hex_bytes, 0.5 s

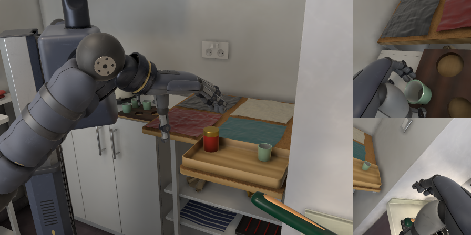R 18 248 598, 30 94 17, 82 -34 45, 96, tips 15 -12 123, 21 106 124, 4 106 125, -13 107 122, -28 104 102. L -165 549 1577, 0 100 0, -95 0 -31, 60, tips 15 -9 124, 24 -84 125, 6 -84 125, -10 -40 66, -21 -39 59. Base. Camera 1421, -1 37 93, 100 3 0

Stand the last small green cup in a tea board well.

80080080080080080000080080080080080080080080080080080080080080080083D7D75078008008005677FF8128008007E98007FF7E6801800800800800800800800800800
